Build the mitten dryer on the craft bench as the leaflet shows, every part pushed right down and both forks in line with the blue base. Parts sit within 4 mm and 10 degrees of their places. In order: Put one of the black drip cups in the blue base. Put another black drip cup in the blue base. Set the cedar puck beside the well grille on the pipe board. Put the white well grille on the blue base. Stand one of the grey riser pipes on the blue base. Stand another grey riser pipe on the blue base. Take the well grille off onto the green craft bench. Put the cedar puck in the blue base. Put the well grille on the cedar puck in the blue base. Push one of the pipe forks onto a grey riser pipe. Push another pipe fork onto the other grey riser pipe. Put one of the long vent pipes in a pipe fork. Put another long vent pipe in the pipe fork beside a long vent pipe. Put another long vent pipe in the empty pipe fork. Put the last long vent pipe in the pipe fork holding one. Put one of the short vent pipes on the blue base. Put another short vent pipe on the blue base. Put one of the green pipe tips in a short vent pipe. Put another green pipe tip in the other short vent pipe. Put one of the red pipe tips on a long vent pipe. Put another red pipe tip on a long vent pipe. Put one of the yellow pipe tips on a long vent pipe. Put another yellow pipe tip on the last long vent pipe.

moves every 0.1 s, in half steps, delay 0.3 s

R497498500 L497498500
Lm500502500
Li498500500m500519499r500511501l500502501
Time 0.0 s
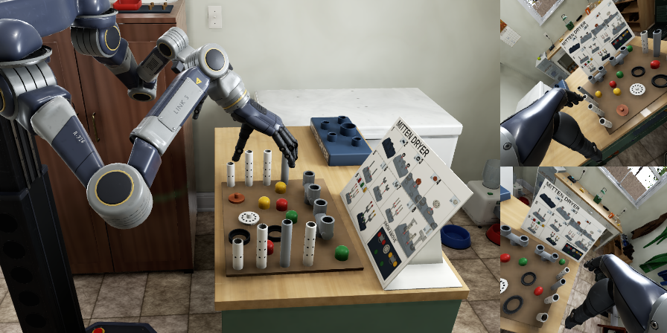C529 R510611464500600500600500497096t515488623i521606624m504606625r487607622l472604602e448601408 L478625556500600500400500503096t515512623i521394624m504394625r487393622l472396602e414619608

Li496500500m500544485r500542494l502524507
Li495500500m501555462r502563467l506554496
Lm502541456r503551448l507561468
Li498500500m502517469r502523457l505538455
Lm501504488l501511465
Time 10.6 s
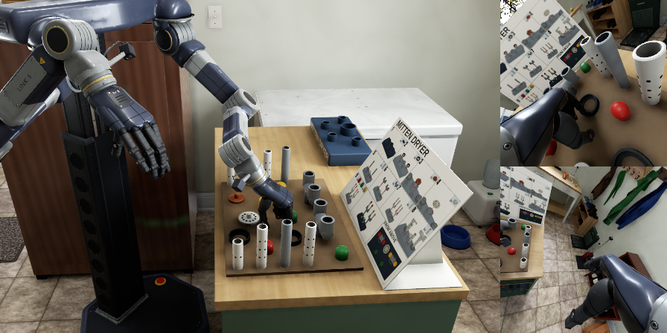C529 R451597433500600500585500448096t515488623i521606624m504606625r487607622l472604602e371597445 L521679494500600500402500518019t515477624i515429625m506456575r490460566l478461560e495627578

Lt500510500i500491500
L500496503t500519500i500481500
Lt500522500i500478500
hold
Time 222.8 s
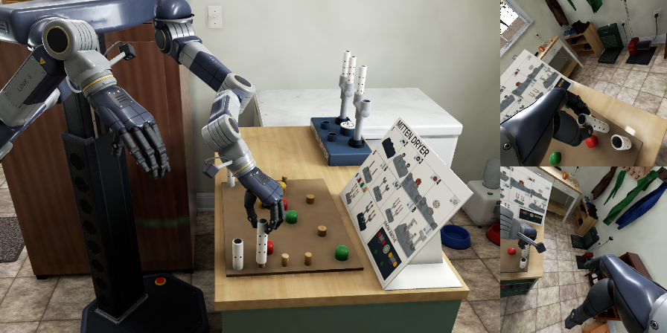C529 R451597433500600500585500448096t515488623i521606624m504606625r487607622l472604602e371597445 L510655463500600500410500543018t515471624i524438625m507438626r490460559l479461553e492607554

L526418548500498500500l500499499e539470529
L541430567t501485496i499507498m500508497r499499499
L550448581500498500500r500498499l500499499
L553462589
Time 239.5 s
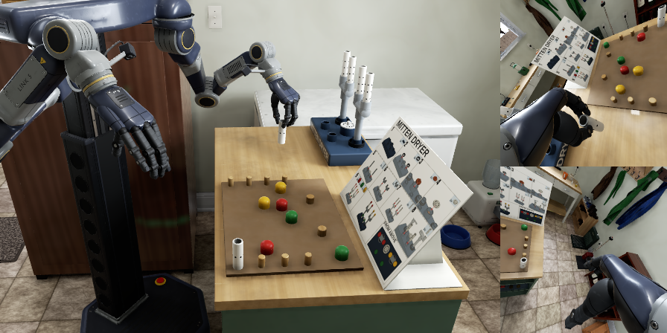C529 R451597433500600500585500448096t515488623i521606624m504606625r487607622l472604602e371597445 L532644591499600500426500567017t515470624i524439626m506437625r490457556l478458551e464638646

L533500537500462500500e507498498
L533500537501462499500e507498498
L532502536501464499500e510498498
L531502538500464500500e511496500
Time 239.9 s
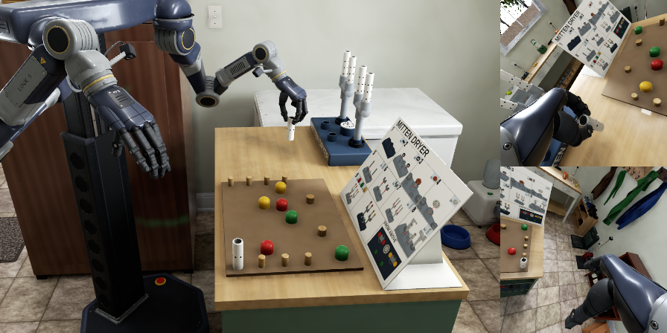C529 R451597433500600500585500448096t515488623i521606624m504606625r487607622l472604602e371597445 L540645599499600500410499544017t515470624i524439626m506437625r490457556l478458551e465638646

L531500540500464500500e514496500
L531500540501464499500e516494501
L531500540501464499500
L531500543500464500500
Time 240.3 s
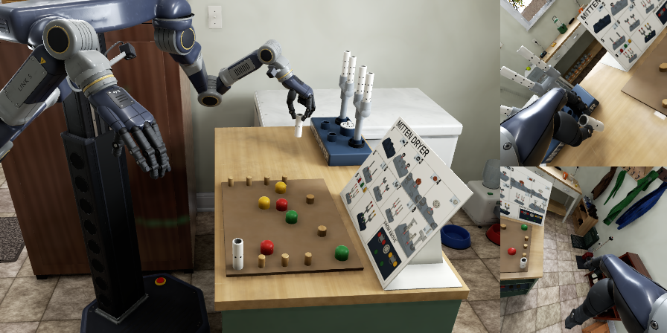C529 R451597433500600500585500448096t515488623i521606624m504606625r487607622l472604602e371597445 L548645607499600500401499517017t515470624i524439626m506437625r490457556l478458551e468637646

L532502545500464500500
L532502545501464499500
L531502546501464499500
L531502549500464500500
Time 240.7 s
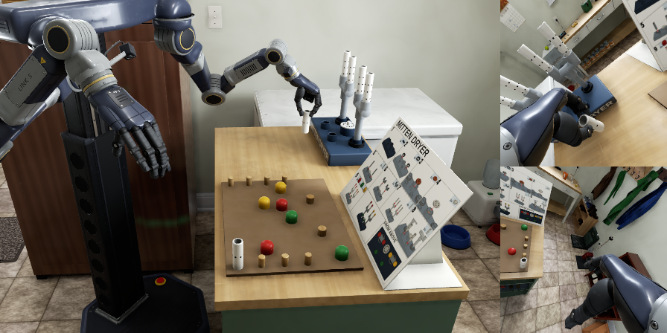C529 R451597433500600500585500448096t515488623i521606624m504606625r487607622l472604602e371597445 L555645616499600500401499489017t515470624i524439626m506437625r490457556l478458551e472636646

L532500553500464500500e526482505
L534500554501464499500e527480506
L534500557501464499500e527480504
L534502560500464500500e530478501
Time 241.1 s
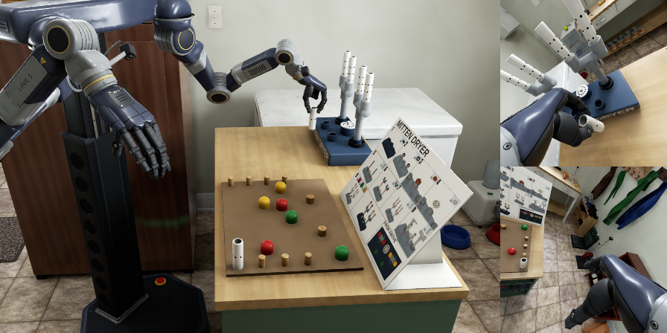C529 R451597433500600500585500448096t515488623i521606624m504606625r487607622l472604602e371597445 L562646626499600500407499462017t515470624i524439626m506437625r490457556l478458551e477633646

L537502566500464500500e530476501
L537502569501468499500e530474501
L531502560501474499500e526478502
L522506549501480499500e518484501
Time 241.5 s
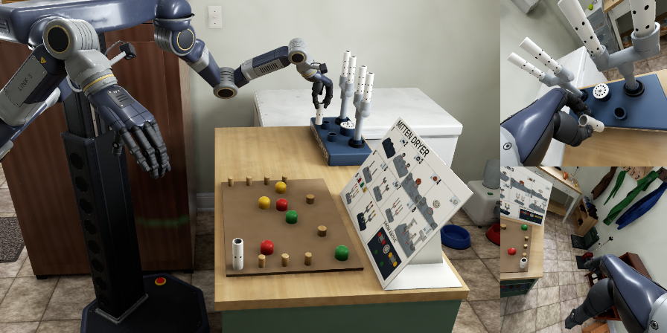C529 R451597433500600500585500448096t515488623i521606624m504606625r487607622l472604602e371597445 L571647639499600499421499438017t515470624i524439626m506437625r490457556l478458551e483628647

L513508532501488499500
L506510517
L500510506500498500500
L497508503
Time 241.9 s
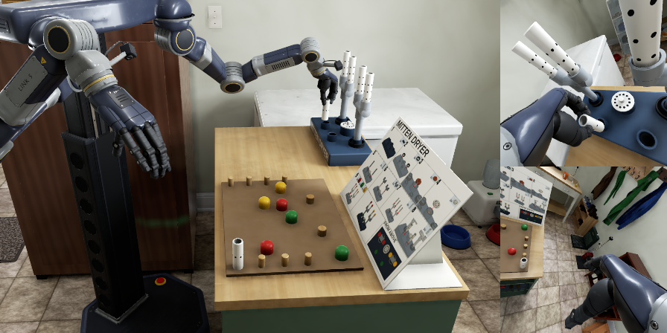C529 R451597433500600500585500448096t515488623i521606624m504606625r487607622l472604602e371597445 L577648651499600500434500425017t515470624i524439626m506437625r490457556l478458551e487624647

hold
hold
hold
L499500499
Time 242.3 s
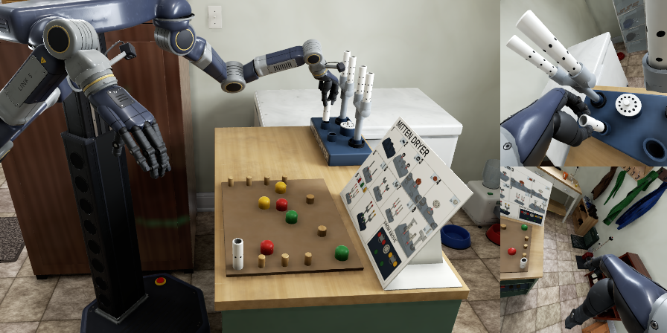C529 R451597433500600500585500448096t515488623i521606624m504606625r487607622l472604602e371597445 L578650653499600500435499424017t515470624i524439626m506437625r490457556l478458551e487625647

L498504496
L498512496
L499518499
L497520500501500499500
L497520500i498508497m501507497
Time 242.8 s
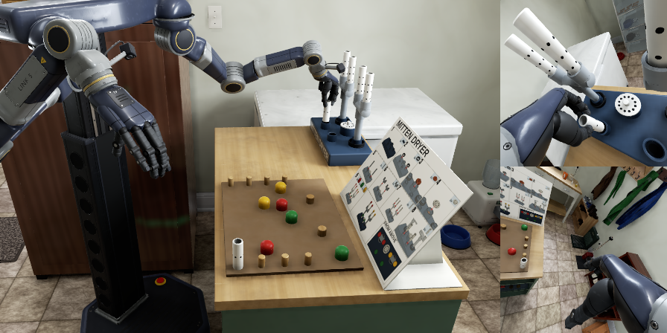C529 R451597433500600500585500448096t515488623i521606624m504606625r487607622l472604602e371597445 L578651652500600500435500424017t515470624i524439626m506437625r490457556l478458551e487625646

L496520499503500497500
L496520499
hold
hold
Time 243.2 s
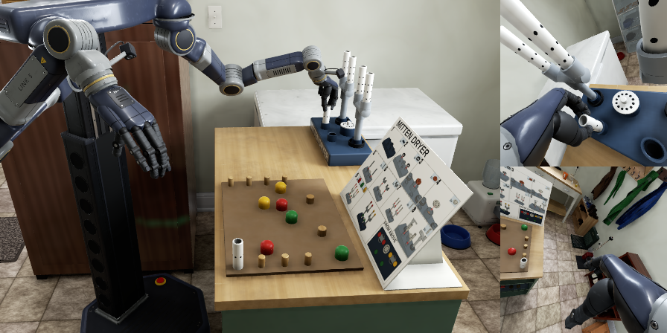C529 R451597433500600500585500448096t515488623i521606624m504606625r487607622l472604602e371597445 L578656652500600501435501424017t515470624i524439625m506438625r490457556l478458551e485628645

hold
Lt500490497i499505498m499504498
Lt500496499i500502499m500501499
Lt500501500i500499500m500499500
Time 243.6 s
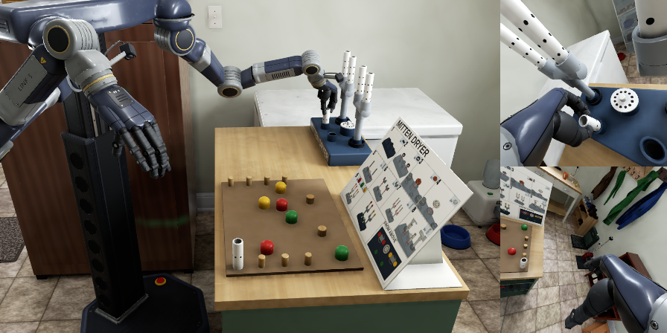C529 R451597433500600500585500448096t515488623i521606624m504606625r487607622l472604602e371597445 L578658652501600502435502424017t515471624i524440625m507438625r490457556l478458551e485628645

Lt500502500i500498500m501498500
Lt500503500i500497500m500497500
Lt500504500i500496500m500496500
Lt500508500i500490500m500491500r500502504l500502504
Lt500505500m500493500l500501503
L497492500r500502507l501502506
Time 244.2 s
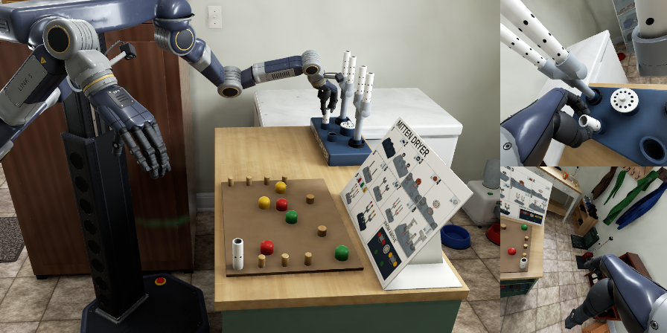C529 R451597433500600500585500448096t515488623i521606624m504606625r487607622l472604602e371597445 L578658652501600502435502424023t515474624i524437625m507435625r490457556l478458551e485628645

L497472497t500502500i500497500m499498500r500500504
L493456487r500500504l500500503
L479464455500506500500r500500502l500500502e501498501
L466482423500510500500r500500502l500500502e490514493
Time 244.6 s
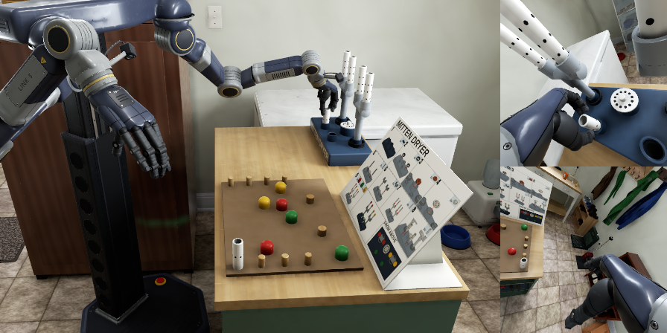C529 R451597433500600500585500448096t515488623i521606624m504606625r487607622l472604602e371597445 L578657652501600502435502424037t515479624i524428625m507427625r490459562l479460556e485628645

L457496406500512500500e487524482
L455500402500514500500r500501501e488524478
L457502403499516501500r500501501e491522478
L457504403499516501500e495520476
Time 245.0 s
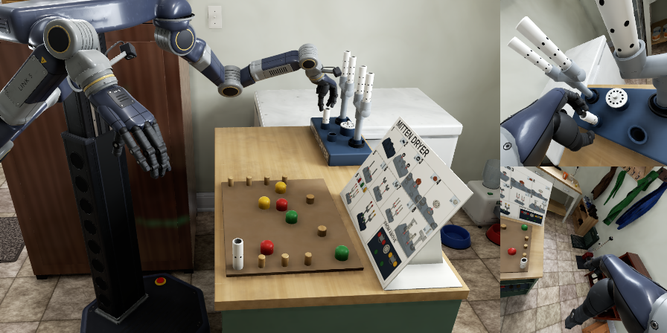C529 R451597433500600500585500448096t515488623i521606624m504606625r487607622l472604602e371597445 L573651640502600502431502427040t515481624i524426625m506426625r490459565l479461559e484630644

L457504403499518501500e498518476
L457502403499518501500e499516475
L457502403499520501500e504512473
L457502403500520500500e505510474
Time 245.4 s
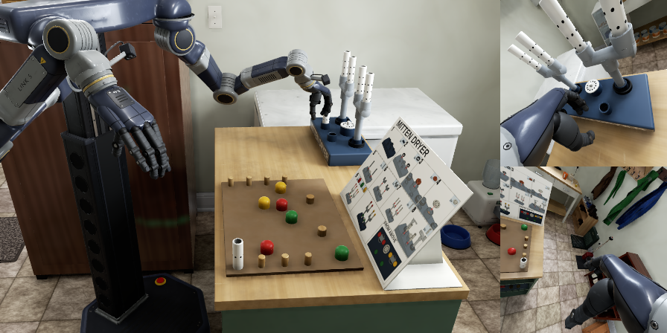C529 R451597433500600500585500448096t515488623i521606624m504606625r487607622l472604602e371597445 L563651618502600501423502436040t515481624i524426625m506426625r490460566l479461559e482635639

L457502406500522500500e509508473
L457504406499522501500e512506470
L458504405499522501500e516504469
L458502405499524501500e519500466
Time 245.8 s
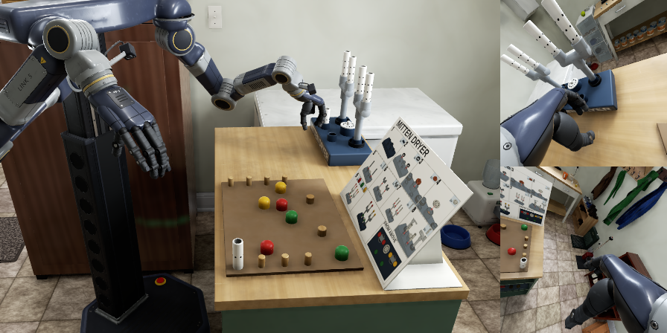C529 R451597433500600500585500448096t515488623i521606624m504606625r487607622l472604602e371597445 L554652597502600501414502449040t515481624i524426625m506426625r490460566l479461559e482638633

L457502403499524501500e520498464
L457502403500524500500e523496461
L457502406500524500500e523496458
L457502406499524501500e524494454
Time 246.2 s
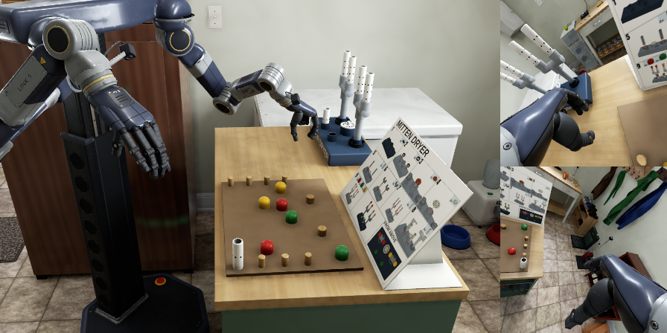C529 R451597433500600500585500448096t515488623i521606624m504606625r487607622l472604602e371597445 L545653575501600501407501465040t515481624i524426625m506426625r490460566l479461559e486638626

L458502405499524501500e524492451
L458502405499524501500e524490449
L460502406497524500500e521488446
L457502406499524499500e521486443
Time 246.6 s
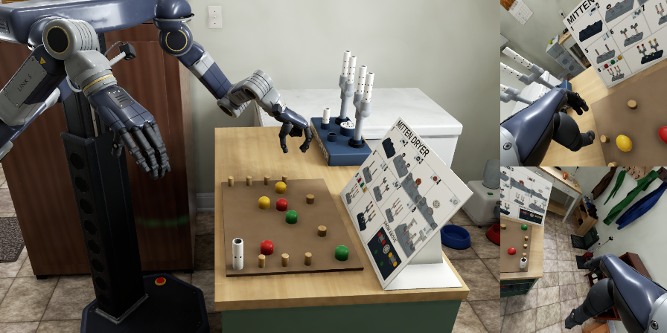C529 R451597433500600500585500448096t515488623i521606624m504606625r487607622l472604602e371597445 L536653556501600501402501480040t515481624i524426625m506426625r490460566l479461559e490637619

L457502406500522500500e520484439
L457502406499522501500e516482435
L458502405499522501500e511480433
L458502405500522500500e507478432
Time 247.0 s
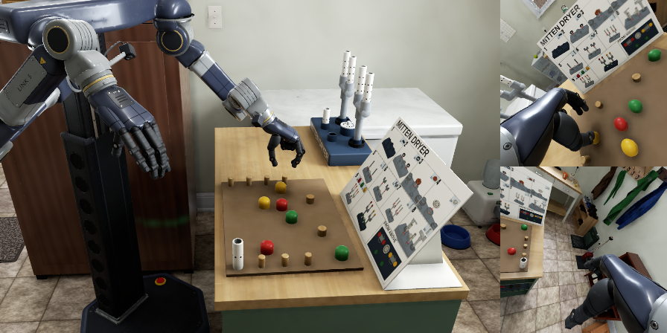C529 R451597433500600500585500448096t515488623i521606624m504606625r487607622l472604602e371597445 L526654532501600501400501500040t515481624i524426625m506426625r490460566l479461559e496634603

L458502408499522499500e504478432
L458502408497520500500e499476432
L458502408499520501500e494474428
L457500406499518501500e490472427
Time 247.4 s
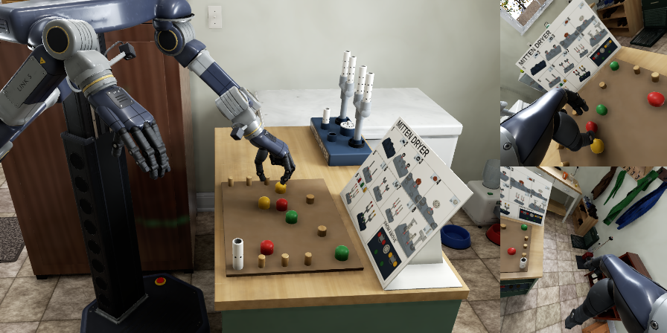C529 R451597433500600500585500448096t515488623i521606624m504606625r487607622l472604602e371597445 L517655511501600501401501517040t515481624i524426625m506426625r490460566l479461559e498629587

L458502405497518500500e483470425
L460502406497516500500e476468427
L460502412499514499500e472466428
L463500417499512499500
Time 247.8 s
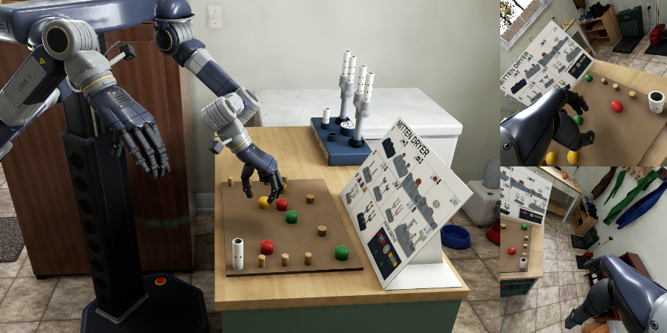C529 R451597433500600500585500448096t515488623i521606624m504606625r487607622l472604602e371597445 L509655492500600501404500529040t515481624i524426625m506426625r490460566l479461559e496624575

L470498433497510500500
L478500451499506501500
L487500471500504500500
L491498483
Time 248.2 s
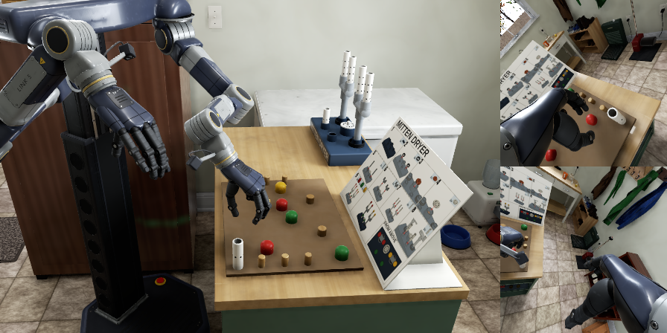C529 R451597433500600500585500448096t515488623i521606624m504606625r487607622l472604602e371597445 L499656469500600501409500540040t515481624i524426625m506426625r490460566l479461559e488615557

L494498492497502500500
L496500496
hold
hold
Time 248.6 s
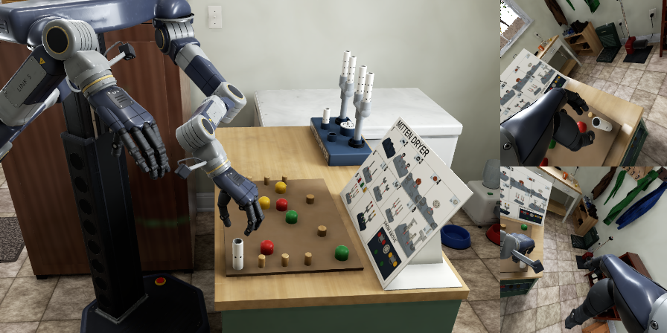C529 R451597433500600500585500448096t515488623i521606624m504606625r487607622l472604602e371597445 L496656463500600501410500543040t515481624i524426625m506426625r490460566l479461559e485613552

L500498503
hold
hold
hold
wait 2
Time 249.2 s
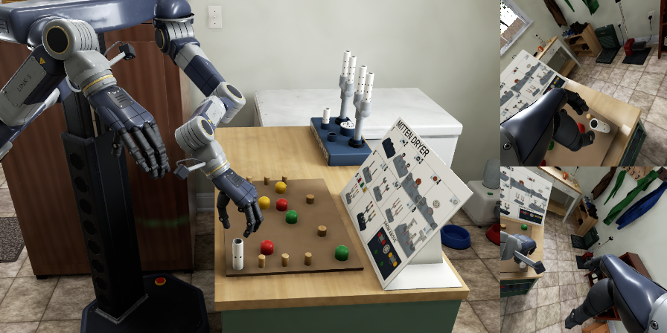C529 R451597433500600500585500448096t515488623i521606624m504606625r487607622l472604602e371597445 L496656462500600500410500543040t515481624i524426625m506426625r490460566l479461559e485613552

L500496506
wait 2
L500502503
L500516503t501497500i499501500m500501500
L500532503t501493500i499503500m500503500r500500498l500500499
L500538503t500498500i500501500m500501500r499500500l501500500
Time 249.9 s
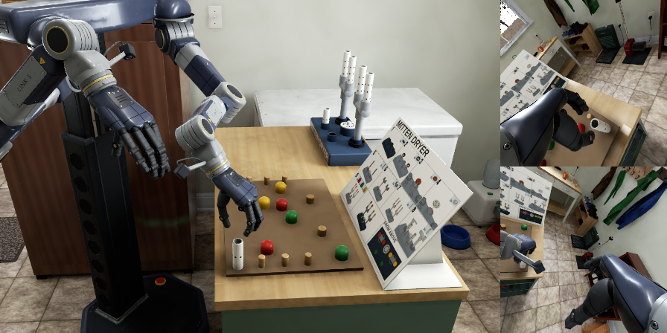C529 R451597433500600500585500448096t515488623i521606624m504606625r487607622l472604602e371597445 L496656462500600500410500543040t515481624i524426625m506426625r490460566l479461559e485613552

L500538500t500494499i500503499m500503499r500500499l500500499
L500532503t500502500i500499500m500499500r500500501l500500501
L500520503m500499501
L500508503m500499501
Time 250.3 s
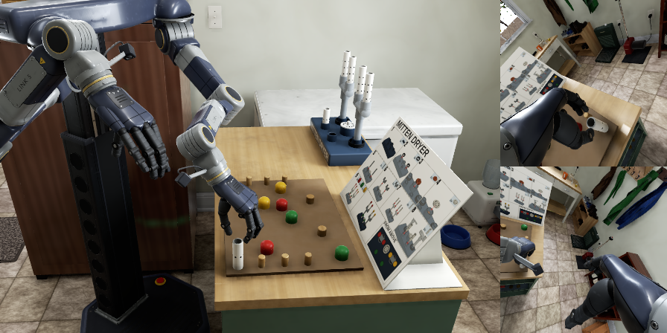C529 R451597433500600500585500448096t515488623i521606624m504606625r487607622l472604602e371597445 L496663462500600500410500543034t515477624i524428625m506428625r490460565l479461559e483616553

L499502504
hold
hold
L500500503t500496500i500504500m500505500
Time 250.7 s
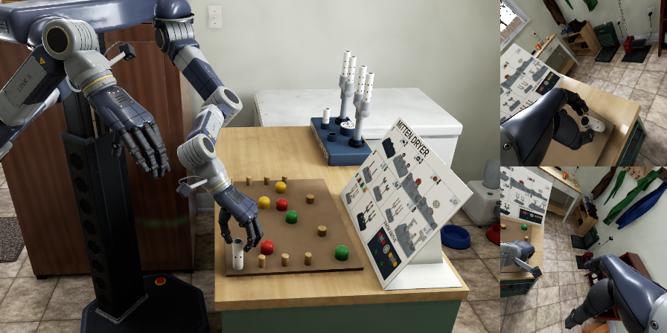C529 R451597433500600500585500448096t515488623i521606624m504606625r487607622l472604602e371597445 L496667462500600500410500543036t515478624i523428625m506427625r490460566l478461560e482617553

hold
Li500504500m500505500
Lt500497500i500504500m500505500
Lt500497500i500504500m500505500
Li500504500m500505500
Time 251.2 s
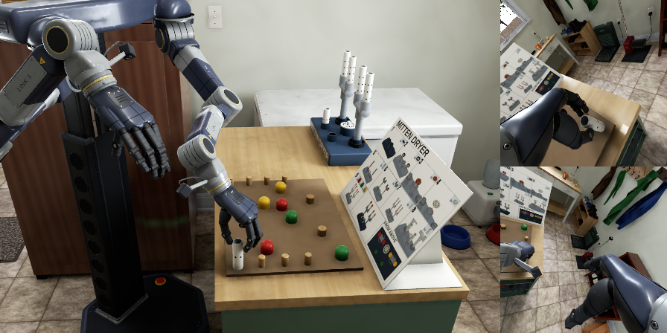C529 R451597433500600500585500448096t515488623i521606624m504606625r487607622l472604602e371597445 L496668462500600500410500543029t515475624i523431625m506432625r490460566l478461560e482617553

Lt499497500i500504500m500505500
Lt499501500i500504500m500501499
L499496504i500504500m500500499
L499484504t500497500i500500499m500502499
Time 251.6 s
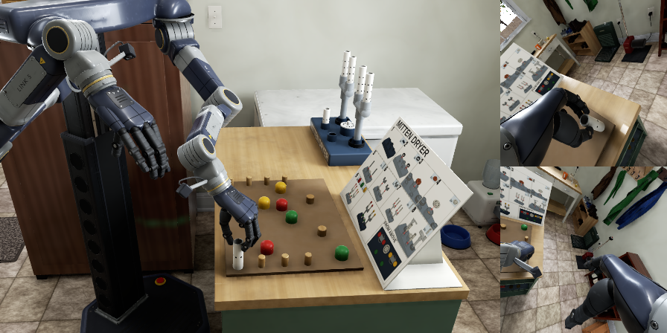C529 R451597433500600500585500448096t515488623i521606624m504606625r487607622l472604602e371597445 L496668462500600500410500543021t516473624i523436625m506437626r490460566l478461560e482617553

L500472503t501491498i500501499m500505499r500500499l501500499
L499476501t501489498m500505499r500500497l501500497
Lt501492498i500502500
Lt501492498i499504499m500505498r500500497l501500497
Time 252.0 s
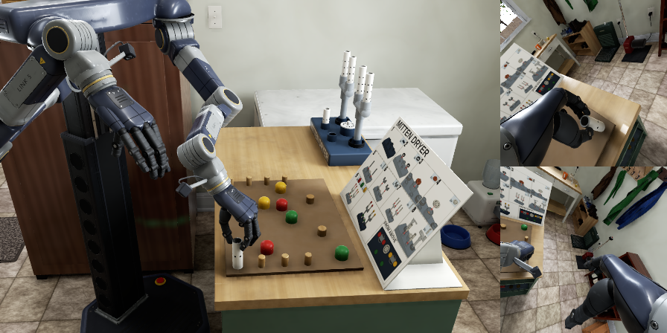C529 R451597433500600500585500448096t515488623i521606624m504606625r487607622l472604602e371597445 L496666462500600500410500543021t515473624i524438625m506438625r490460566l478461560e483616553

Lt501491498i499505499m500506498r500500497l501500498
Ll500500498
Lt500490498i499505499r500500497l500500498
L499494504l500500498
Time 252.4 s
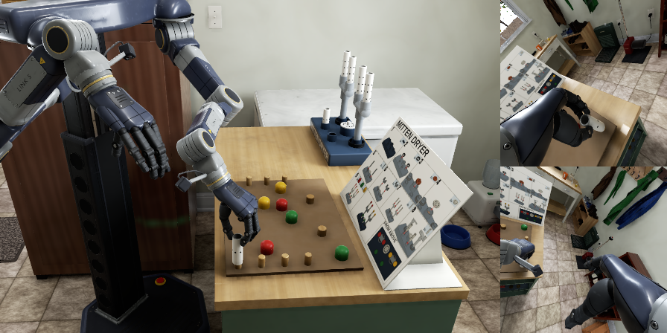C529 R451597433500600500585500448096t515488623i521606624m504606625r487607622l472604602e371597445 L496664462500600500410500543019t515471624i524437625m506439625r490460563l479461557e483616553

L499474504r500499497l500499498e508486494
L503454508t501489497m500506497l500499498
L515452534500498500500i499505498l500499498
L528460560500494500500r500499499
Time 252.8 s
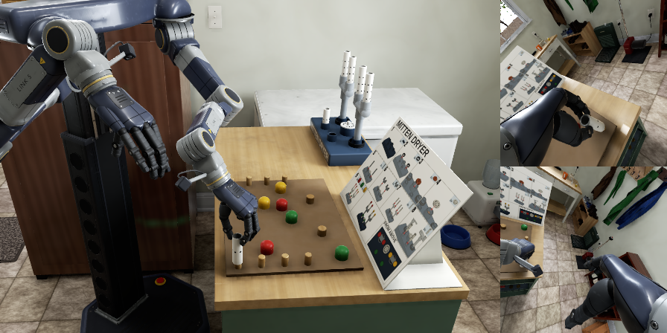C529 R451597433500600500585500448096t515488623i521606624m504606625r487607622l472604602e371597445 L496662462500600500410500543018t515471624i523437625m506440625r490460559l479460553e484615552

L541476584500490500500t500488496i499506498l500499499
L546490597500488500500t501486496m499507497r499499499e540528568
L547496601501486501500r499499499e536528573
L549496599501484501500e528526572
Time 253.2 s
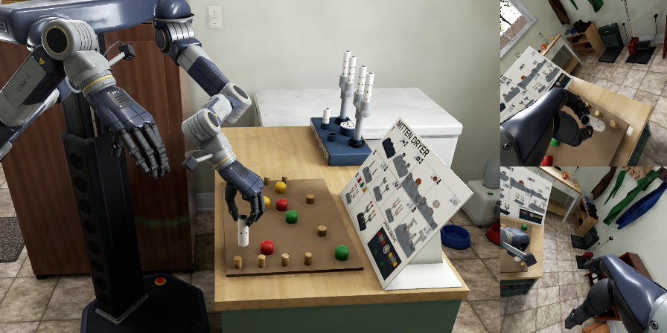C529 R451597433500600500585500448096t515488623i521606624m504606625r487607622l472604602e371597445 L500653470500600499409500540018t516471624i523438625m507440625r490459557l478459552e489615557

L549496599501484499500r500498499e520526572
L549496599501482499500e514524572
L547496601501482501500e510524571
L547496601501480501500e506522569
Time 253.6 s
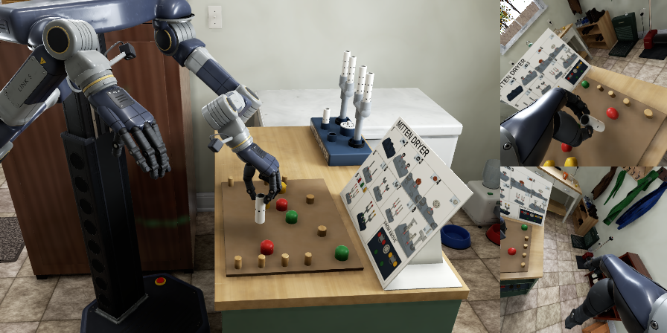C529 R451597433500600500585500448096t515488623i521606624m504606625r487607622l472604602e371597445 L513652494500600499404501529017t516471624i523437625m506440625r490458556l478458551e498624578

L549496599500480500500e503518566
L547496598501480499500e499516565
L547494598503478500500e494516561
L549494599501478501500e491512558
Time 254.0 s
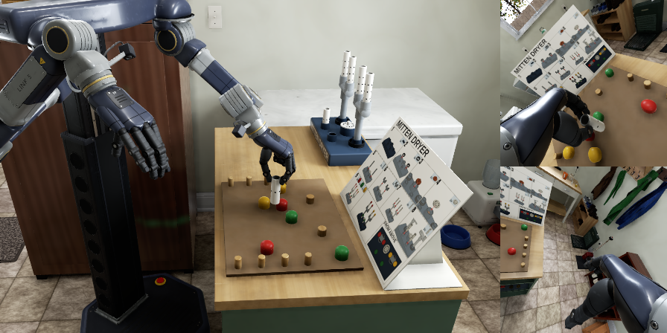C529 R451597433500600500585500448096t515488623i521606624m504606625r487607622l472604602e371597445 L524652516500600499401500514017t516471624i523437625m506440625r490457556l478458551e499629594

L549496599500478500500e490512560
L549494599500478500500e487510557
L547494598500478500500t500487496e486508553
L547494598500478500500e486504550
